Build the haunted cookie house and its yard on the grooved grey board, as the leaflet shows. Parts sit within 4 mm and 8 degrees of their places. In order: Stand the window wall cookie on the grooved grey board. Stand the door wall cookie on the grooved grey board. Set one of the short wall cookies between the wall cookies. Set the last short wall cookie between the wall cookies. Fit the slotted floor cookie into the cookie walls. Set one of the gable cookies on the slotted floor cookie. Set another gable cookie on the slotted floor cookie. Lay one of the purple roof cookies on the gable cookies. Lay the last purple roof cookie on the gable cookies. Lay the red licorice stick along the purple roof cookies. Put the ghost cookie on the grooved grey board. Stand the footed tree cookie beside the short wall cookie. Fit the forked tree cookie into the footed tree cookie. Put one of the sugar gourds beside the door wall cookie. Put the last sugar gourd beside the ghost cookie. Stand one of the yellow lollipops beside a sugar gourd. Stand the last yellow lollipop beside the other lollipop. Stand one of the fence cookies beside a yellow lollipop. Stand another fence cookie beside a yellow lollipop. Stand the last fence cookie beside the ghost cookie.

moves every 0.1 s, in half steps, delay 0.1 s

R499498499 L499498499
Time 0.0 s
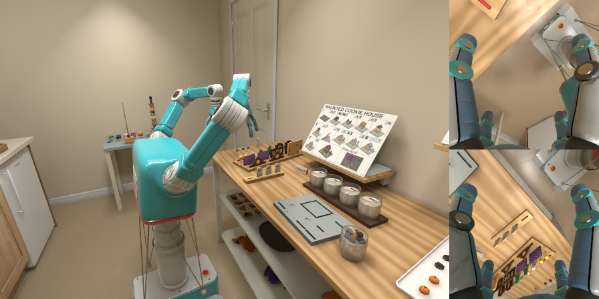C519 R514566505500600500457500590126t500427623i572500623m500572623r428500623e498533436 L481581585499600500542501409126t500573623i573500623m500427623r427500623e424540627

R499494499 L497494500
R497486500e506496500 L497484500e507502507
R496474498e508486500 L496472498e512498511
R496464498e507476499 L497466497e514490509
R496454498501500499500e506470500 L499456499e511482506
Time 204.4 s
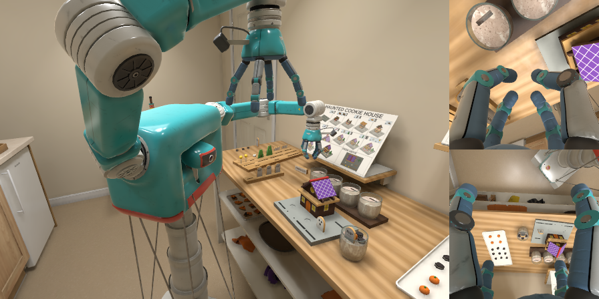C519 R516513368500600500534500594126t500427623i572500623m500572623r428500623e461488329 L589597504499600499551499414027t500521623i520500623m500480623r479500623e538546559

L497498610501522499500
L494498610500522500500
L490498611500522500500
L487496611501522499500
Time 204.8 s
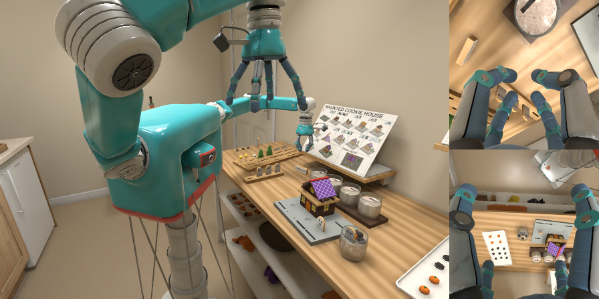C519 R516513368500600500534500594126t500427623i572500623m500572623r428500623e461488329 L588597528499600499537499407027t500521623i520500623m500480623r479500623e526539569

L486496610501522499500
L483498610501522499500
L481498608500522500500
L479498608500522500500
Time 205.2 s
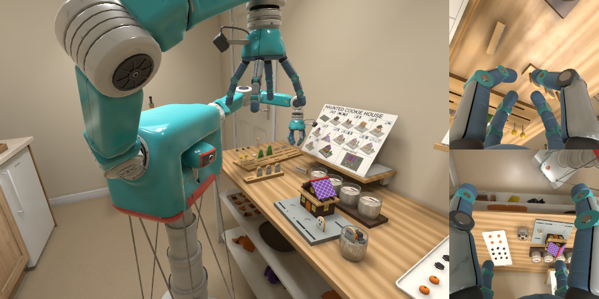C519 R515513368500600500534500594126t500427623i572500623m500572623r428500623e461488329 L585597552499600499521499402027t500521623i520500623m500480623r479500623e516532575

L476498608501522499500
L472498606501522499500
L469498606500522500500
L469498606500522500500
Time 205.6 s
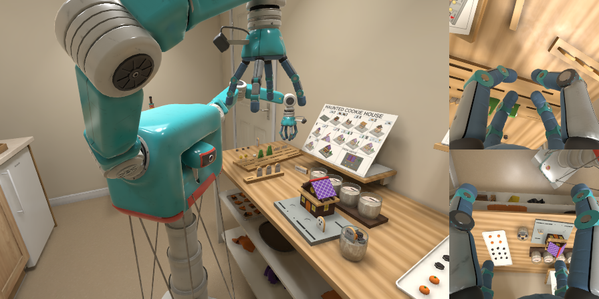C519 R515513368500600500534500594126t500427623i572500623m500572623r428500623e461488329 L580597575500600499506499400027t500521623i520500623m500480623r479500623e509524576

L466498606501522499500
L463498606501520499500
L460500603503520500500
L458502602501522501500
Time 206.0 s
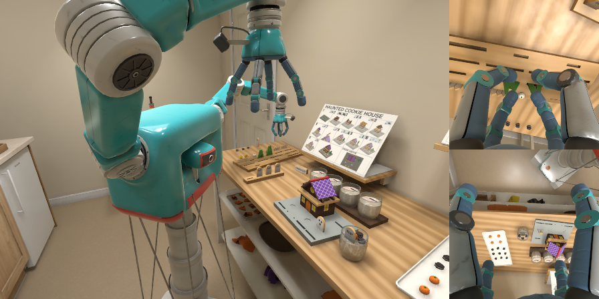C519 R515513368500600500534500594126t500427623i572500623m500572623r428500623e461488329 L572597598500600499491499400027t500521623i520500623m500480623r479500623e506522576

L462518596500520500500
L466546582500518500500
L476574557500512500500
L487592528
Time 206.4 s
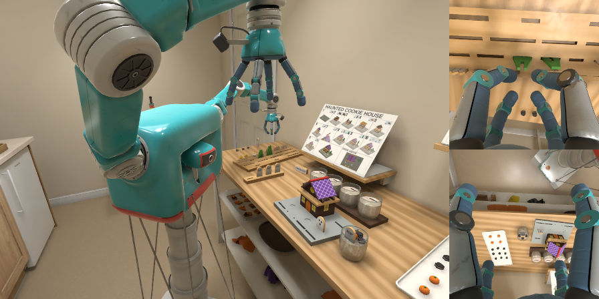C519 R515513368500600500534500594126t500427623i572500623m500572623r428500623e460488329 L564604617500600499477499403027t500521623i520500623m500480623r479500623e509530578

L497586508503502500500
L500562500
L499534499
hold
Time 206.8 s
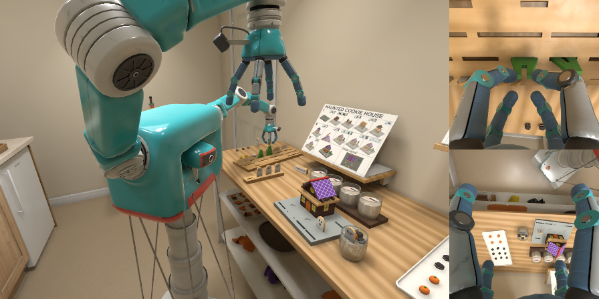C519 R515513368500600500535500594126t500427623i572500623m500572623r428500623e460488329 L564620619500600500475500403027t500521623i520500623m500480623r479500623e511538578

hold
hold
L500498500
L500500500
L500510500499500501500
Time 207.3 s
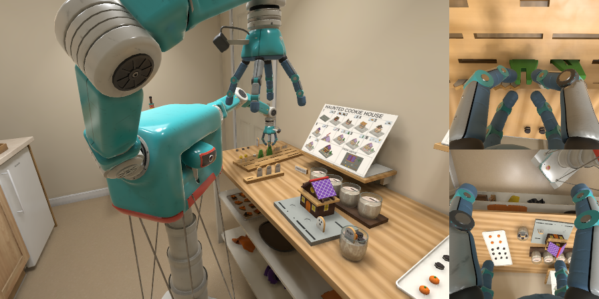C519 R515513368500600500535500594126t500427623i572500623m500572623r428500623e461488329 L564621619500600500475500403027t500521623i520500623m500480623r479500623e511538578

L501520501
L500524500
L499520501
hold
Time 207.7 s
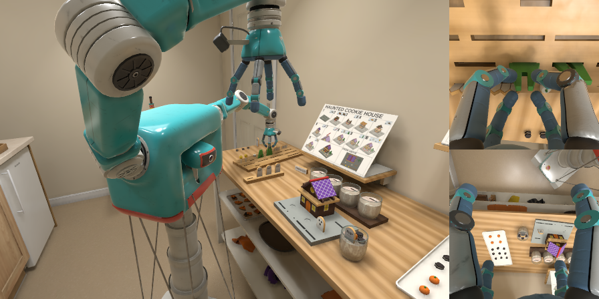C519 R516513368500600500534500594126t500427623i572500623m500572623r428500623e461488329 L564626619499600500475499403027t500521623i520500623m500480623r479500623e512543578

hold
L500498500
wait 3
Lt500495500i496500500m500504500r505500500
hold
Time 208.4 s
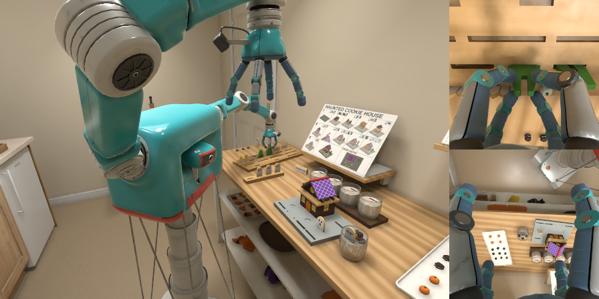C519 R515513368500600500534500594126t500427623i572500623m500572623r428500623e461488329 L564627619499600500475500403027t500520623i520500623m500480623r479500623e512543578

Lt500495500i496500500m500504500r505500500
Lt500495500i495500500m500504500r505500500
Lt500495500i495500500m500504500r505500500
Lt500495500i495500500m500504500r505500500
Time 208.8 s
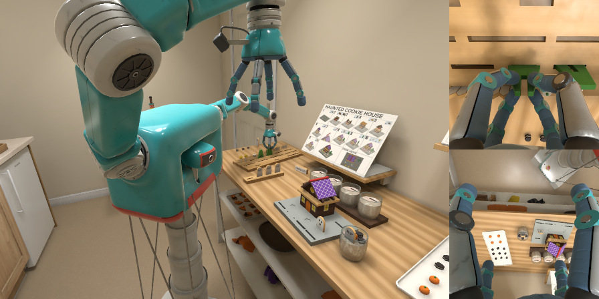C519 R515513368500600500534500594126t500427623i572500623m500572623r428500623e461488329 L564627619499600500475500403016t500514623i515500623m500485623r485500623e512543578

Li495500500m500505500r506500500
Lt500501500i495500500m500503500r500500499
Lt500497498i496500498m500504498r505500497
Lt500494497i493500496m500506496r509500495
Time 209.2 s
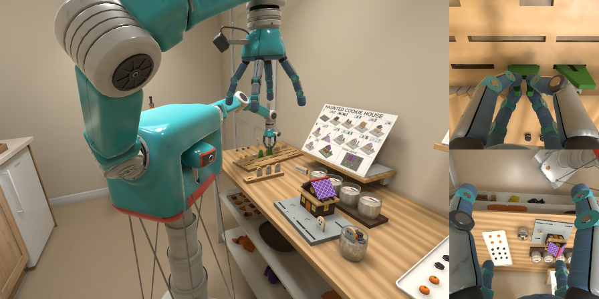C519 R515513368500600500534500594126t500427623i572500623m500572623r428500623e461488329 L564626619499600500475500403012t500512623i512500624m500487624r487500624e512543578

L499492501i494500496
L499482501r507500497
L499472501
L499468499
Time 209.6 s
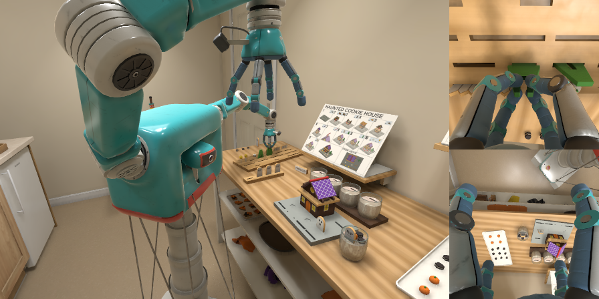C519 R515513368500600500535500594126t500427623i572500623m500572623r428500623e461488329 L564624619499600500475500403010t500511623i511500623m500488623r488500623e512541578

L499454499
L500434500
L499410501
L497390500
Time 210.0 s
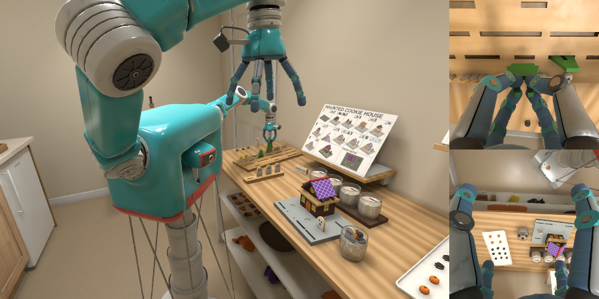C519 R515513368500600500535500594126t500427623i572500623m500572623r428500623e461488329 L564611619499600500476500403010t500511623i511500623m500488622r488500623e510533578

L500378494
L508380485499498501500
L521400460499490501500
L538436428500484500500
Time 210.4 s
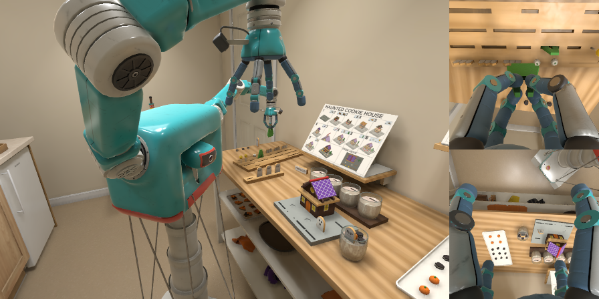C519 R515513368500600500535500594126t500427623i572500623m500572623r428500623e461488329 L566586615499600499479499402010t500511623i511500623m500488622r488500623e507522576

L549468405500480500500
L553488394500478500500
L553496391500476500500
L551498389500476500500
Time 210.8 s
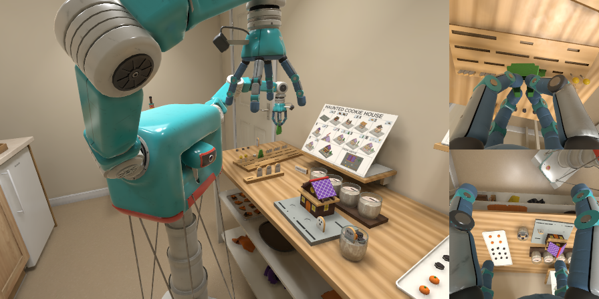C519 R515513368500600500534500594126t500427623i572500623m500572623r428500623e461488329 L577583593499600500494500400010t500511623i511500623m500488622r488500623e508522576

L547498388499476499500
L544498388499474499500
L540498386497474500500e547534487
L539498385499476501500
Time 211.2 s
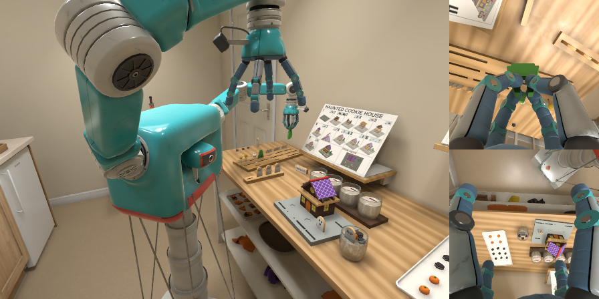C519 R515513368500600500535500594126t500427623i572500623m500572623r428500623e461488329 L587583568499600500512500401010t500511623i511500623m500488622r488500623e516530574

L536496384500476500500
L532498383499474499500
L529498383499474499500
L525498381500476500500
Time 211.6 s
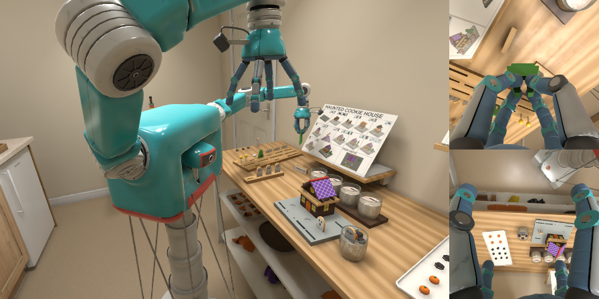C519 R515513368500600500535500594126t500427623i572500623m500572623r428500623e460488329 L595583543499600500530500405010t500511623i511500623m500488622r488500623e528537568

L522498381500476500500
L519496381499474501500
L515498382499474501500
L512498379500476500500
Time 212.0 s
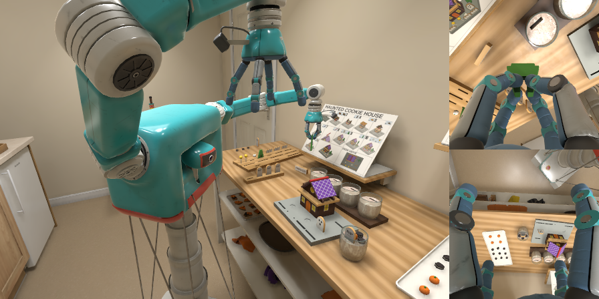C519 R516513368500600500535500594126t500427623i572500623m500572623r428500623e461488329 L600583517499600500547500412010t500511623i511500623m500488622r488500623e540543556

L509498379499476499500
L505496380499474499500
L501496378500474500500e541498423
L500496377500476500500e537490418
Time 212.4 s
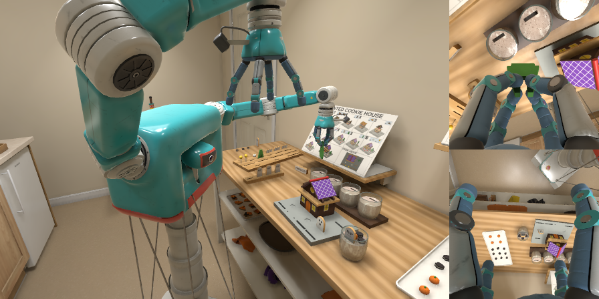C519 R516513368500600500534500594126t500427623i572500623m500572623r428500623e461488329 L601583491499600500562500422010t500511623i511500623m500488622r488500623e551545540

L495498378500476500500
L493498378499476501500
L490496380499476501500
L485496379499476499500
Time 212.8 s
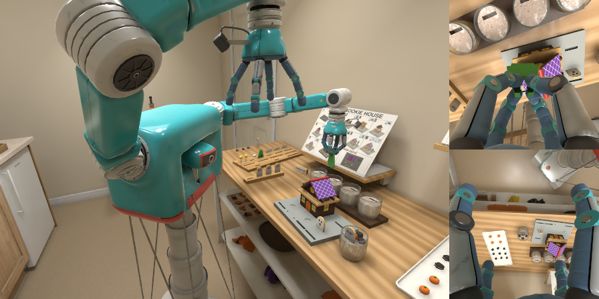C519 R516513368500600500534500594126t500427623i572500623m500572623r428500623e461488329 L600582464499600500575501434010t500511623i511500623m500488622r488500623e557544520

L483500379499478499500i495501497m499505498r507501497
L481502380500478500500
L482522393500480500500
L485556414500484500500
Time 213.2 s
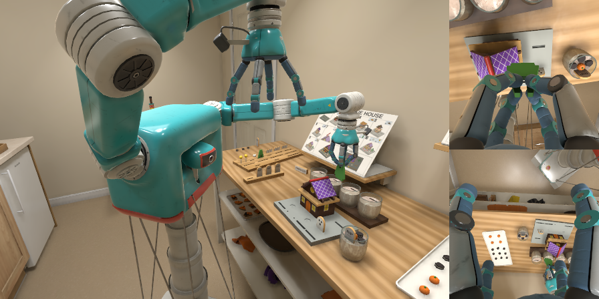C519 R516513367500600500534500594126t500427623i572500623m500572623r428500623e461488329 L597585439500600500585500447010t500511623i511500622m500487623r488500623e558544498

L489590446500488500500
L496610477
L499616496
L499610501
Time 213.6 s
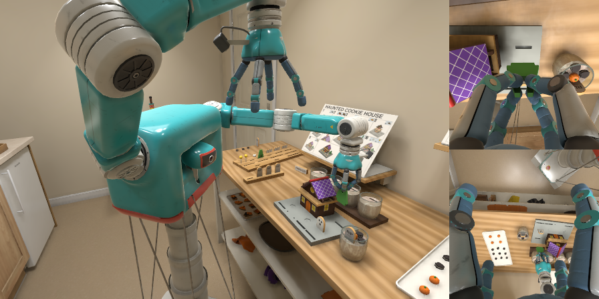C519 R516513368500600500534500594126t500427623i572500623m500572623r428500623e461488329 L596607431500600500587500452010t500511623i511500622m500487623r488500623e556555492

L499592501
L499564501
L499536501
hold
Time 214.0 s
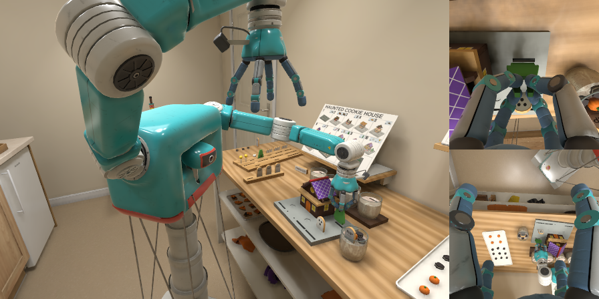C519 R516513368500600500534500594126t500427623i572500623m500572623r428500623e461488329 L596623432500600500587500451010t500511623i511500622m500487623r488500623e554562491

Li495501498m499505498r507501497
L499496501
hold
L499500501
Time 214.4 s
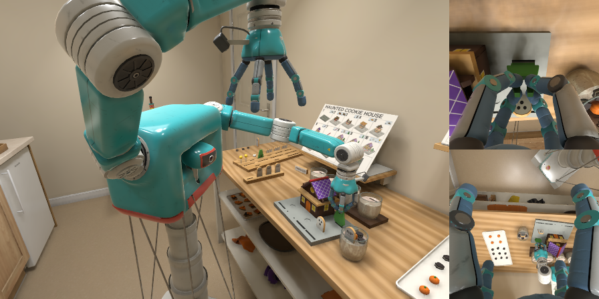C519 R516513368500600500535500594126t500427623i572500623m500572623r428500623e461488329 L596623432500600500587500451010t500511623i511500623m500487623r488500623e554562491

L501504499
L501508499
L500506500
L499504501
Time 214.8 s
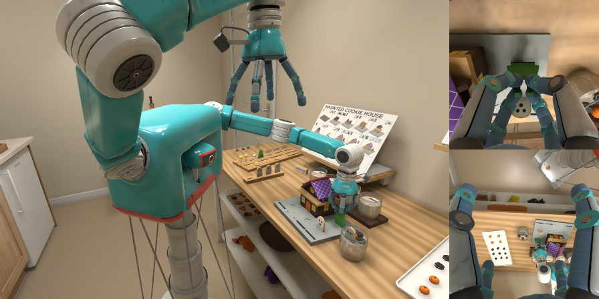C519 R516513367500600500535500594126t500427623i572500623m500572623r428500623e461488329 L596625431500600500587500451010t500511623i511500623m500487623r488500623e554563490

hold
L500498500i495501498m499505498r507501497
Li495501498m499505498r507501497
Li495501498m499505498r507501497
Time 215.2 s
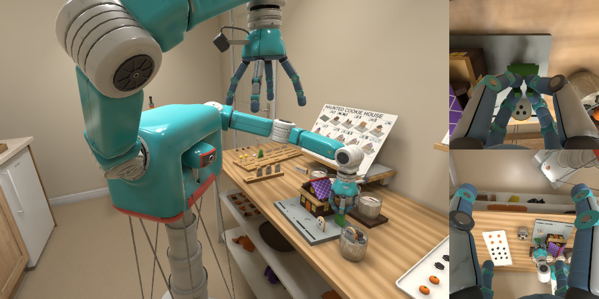C519 R516513368500600500535500594126t500427623i572500623m500572623r428500623e461488329 L596625431500600500587500451010t500511623i511500623m500487623r488500623e554563490

L497500500i495501498m499505498r507501497
L497506500i495501498m499505498r507501497
L499508501i495501497m499505497r507501496
Li495501497m499505497r507501496
Li495501498m499505498r507501497
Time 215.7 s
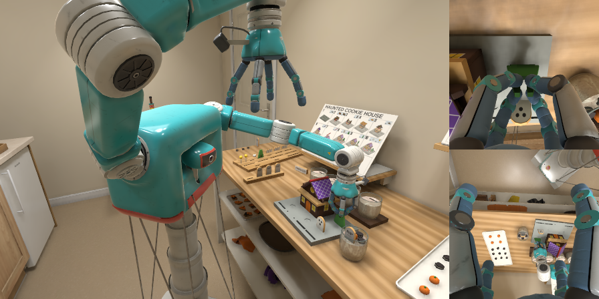C519 R516513368500600500534500594126t500427623i572500623m500572623r428500623e461488329 L596627431500600500587500451010t500511623i511500623m500488623r488500623e554564489

Lt500495497i495501498m499505498r507501497
Li495501498m499505498r507501497
Lt500497499i498501499m499503499r503501499
Lt500500501i500500499m500500499r500500499
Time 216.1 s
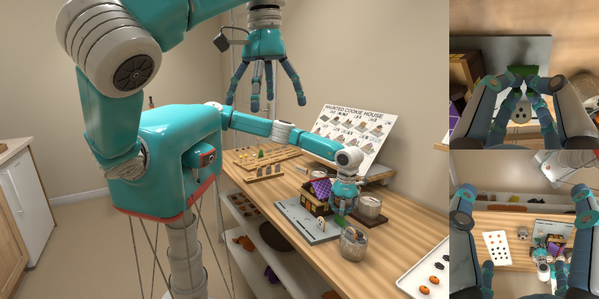C519 R516513368500600500534500594126t500427623i572500623m500572623r428500623e461488329 L596627431500600500587500451011t500511623i512500623m500487623r487500623e554564489

Lt500502500i502500500m500499500r499500500
Lt500503500i503500500m500497500r497500500
Lt500504499i504500500m500496500r496500500
Lt500508500i507500500m500492500r493500500
Lm500494500
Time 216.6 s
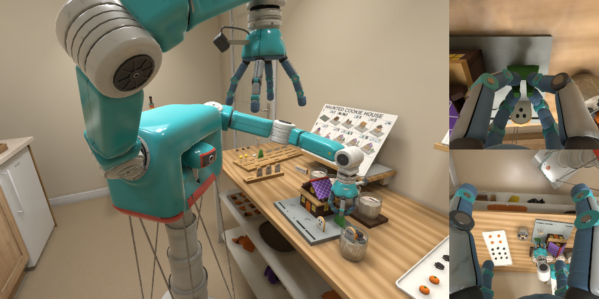C519 R516513368500600500534500594126t500427623i572500623m500572623r428500623e461488329 L596627431500600500587500451020t500516623i516500623m500483623r483500623e554564489

Lm500497500
hold
hold
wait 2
L497478500t500503500i504500501m500496501r496500500
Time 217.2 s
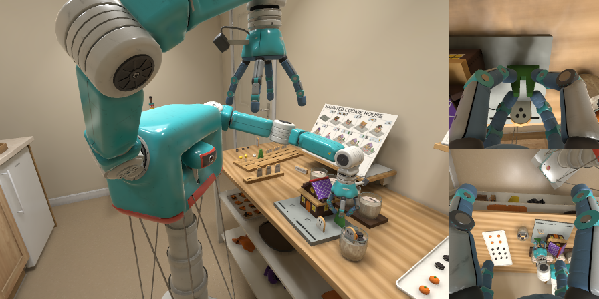C519 R516513368500600500534500594126t500427623i572500623m500572623r428500623e461488329 L596627431500600500587500451028t500521623i520500623m500480623r479500623e554564489

L497456500
L500432500t500503500i504500500
L500416503m500498500
L499400511
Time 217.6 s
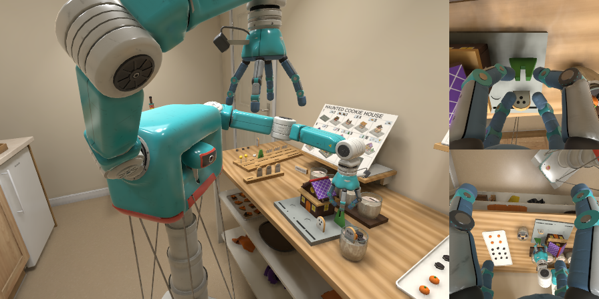C519 R516513368500600500534500594126t500427623i572500623m500572623r428500623e461488329 L596614431500600500587500451035t500524623i524500623m500476624r476500623e555558491

L500398527500502500500
L502420560500504500500
L504450591500506500500e508490587
L504478609500508500500
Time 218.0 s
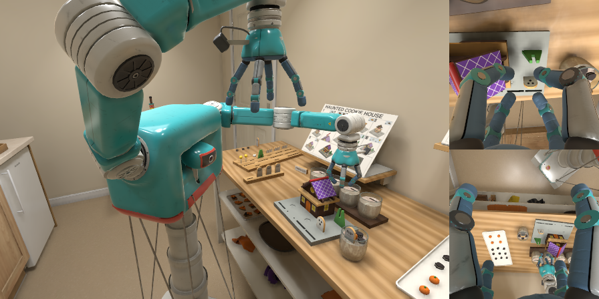C519 R515513367500600500534500594126t500427623i572500623m500572623r428500623e461488329 L597598443500600500586500449035t500524623i525500623m500476623r475500623e558551504

L505492614500510500500
L501498612500510500500
L498496612500508500500
L497496616500508500500
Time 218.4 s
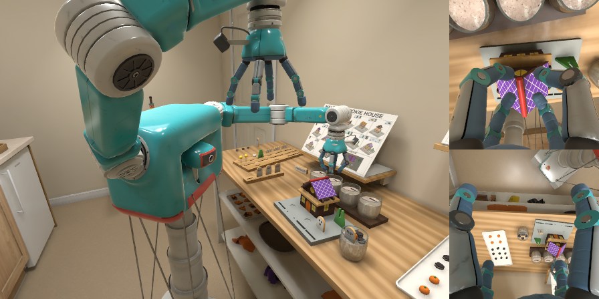C519 R516513367500600500535500594126t500427623i572500623m500572623r428500623e461488329 L598597467500600500582500443035t500524623i525500623m500475623r475500623e555551526

L495498614500510500500
L491498613500510500500
L487498611500510500500
L484496614501510499500
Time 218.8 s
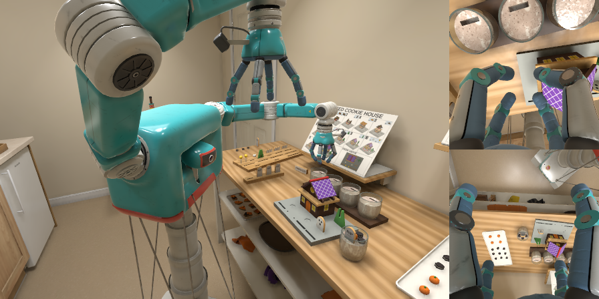C519 R516513367500600500535500594126t500427623i572500623m500572623r428500623e461488329 L596597492500600499578500438035t500524623i525500623m500475623r475500623e547549546

L483496612501508499500
L480498612501508501500
L477498609501510501500
L473498610500510500500
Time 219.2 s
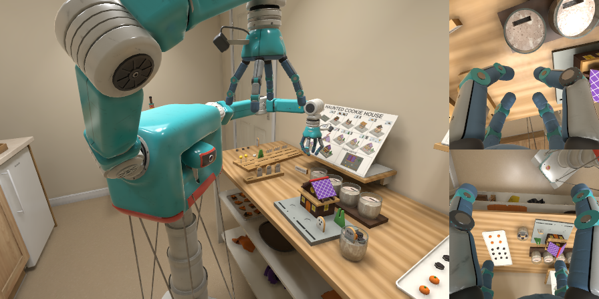C519 R516513368500600500534500594126t500427623i572500623m500572623r428500623e461488329 L592597516500600500574500432035t500524623i525500623m500475623r475500623e536544561

L471496609500510500500
L467496607500510500500
L464498607500508500500
L462498607501508499500
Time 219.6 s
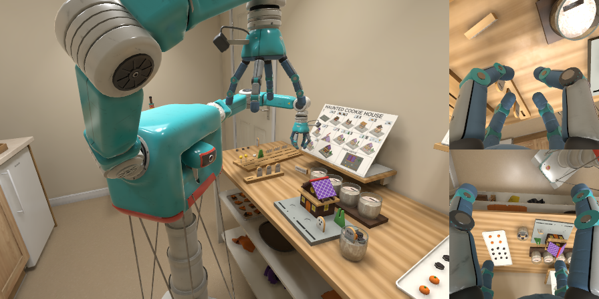C519 R515513368500600500534500594126t500427623i572500623m500572623r428500623e461488329 L585597539500600499569500428035t500524623i525500623m500475623r475500623e521535572

L460498605501510499500
L456498604500510500500
L453498604500510500500
L452498602501510501500
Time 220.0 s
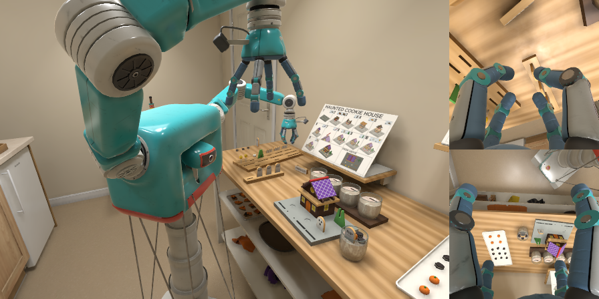C519 R515513368500600500534500594126t500427623i572500623m500572623r428500623e461488329 L576597562500600500564500423035t500524623i525500623m500475623r475500623e508522576

L451496601501510501500
L446498599500510500500
L442498597500510500500
L441498596500508500500
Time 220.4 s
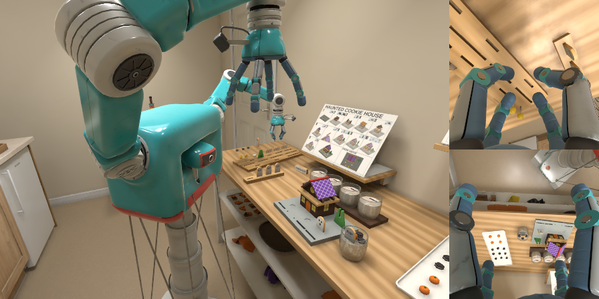C519 R515513368500600500534500594126t500427623i572500623m500572623r428500623e461488329 L564597583500600500558500419035t500524623i525500623m500475623r475500623e500512574

L439500597500508500500
L440506594500510500500
L441518587500510500500
L452550567501508501500
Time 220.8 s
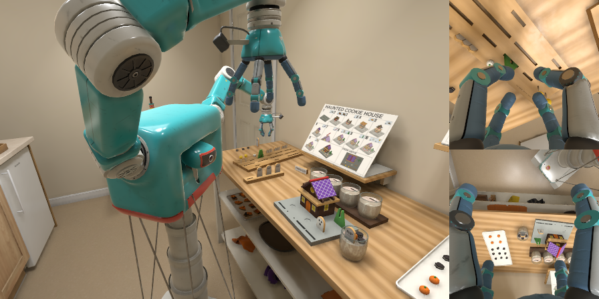C519 R515513368500600500534500594126t500427623i572500623m500572623r428500623e461488329 L552599603500600499553499415035t500524623i525500623m500475623r475500623e496510574

L469582544
L485600522500502500500
L495598507
L499578499
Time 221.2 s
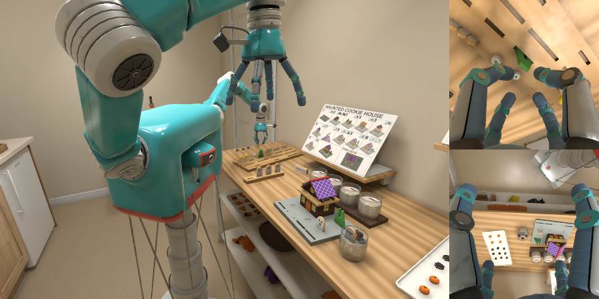C519 R516513368500600500534500594126t500427623i572500623m500572623r428500623e461488329 L547619609500600499551499414035t500524623i525500623m500475623r475500623e501519577

L500552500
L499524501
hold
hold
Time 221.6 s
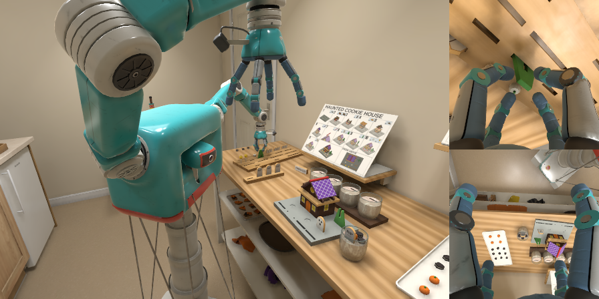C519 R515513368500600500535500594126t500427623i572500623m500572623r428500623e460488329 L547626609500600500551500414035t500524623i525500623m500475623r475500623e504524578

hold
hold
hold
L501498499
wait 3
L500506500501500501500
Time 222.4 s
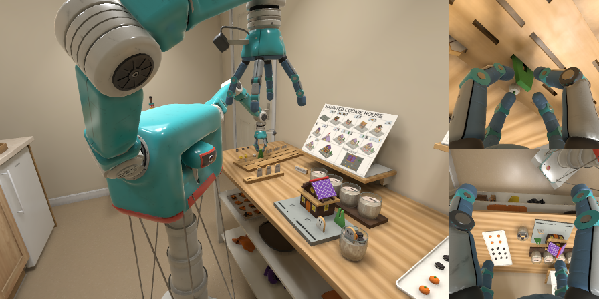C519 R515513368500600500534500594126t500427623i572500623m500572623r428500623e461488329 L547626609500600500551500414035t500524623i525500623m500475623r475500623e504524578

L500512500
L499514499
L497512500
hold
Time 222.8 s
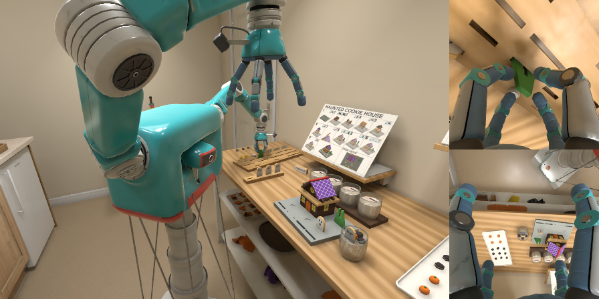C519 R515513368500600500534500594126t500427623i572500623m500572623r428500623e461488329 L547629609499600500551501414035t500524623i525500623m500475623r475500623e505526578

L499500501
hold
hold
Li498500501r502500501
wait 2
Li498500501r502500501
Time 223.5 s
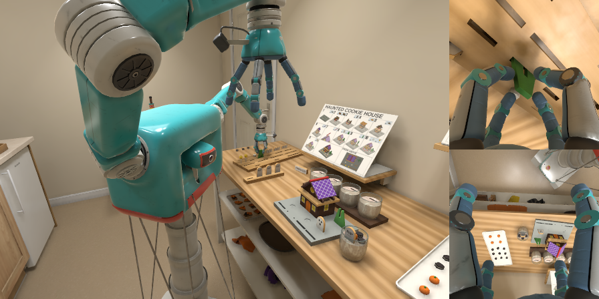C519 R515513368500600500534500594126t500427623i572500623m500572623r428500623e461488329 L547629609499600500551501414035t500524623i523500624m500475623r477500625e505526578

Li498500501r502500501
Li498500500r503500500
Li497500500r504500499
Li496500500r505500499
hold
Li496500499r504500499
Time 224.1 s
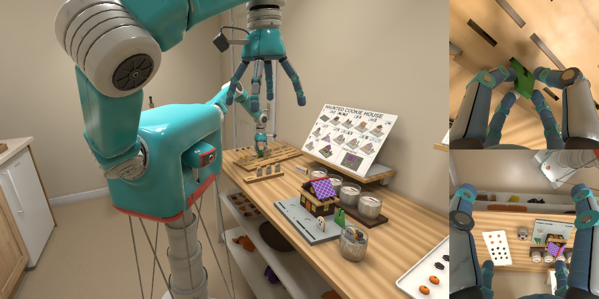C519 R515513368500600500534500594126t500427623i572500623m500572623r428500623e461488329 L547629609499600500551501414035t500524623i519500625m500475623r482500625e505526578

Li495500498r505500499
hold
L500496500
L500488500
L500476500
L499470501
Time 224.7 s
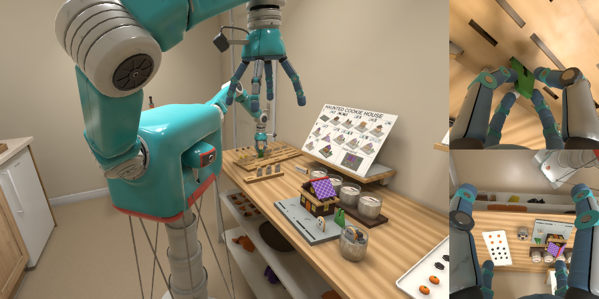C519 R515513368500600500534500594126t500427623i572500623m500572623r428500623e461488329 L548627609499600500551501414035t500524623i519500625m500475623r482500625e504524578

L499464501
L499446501
L499424501
L499404499e464456492
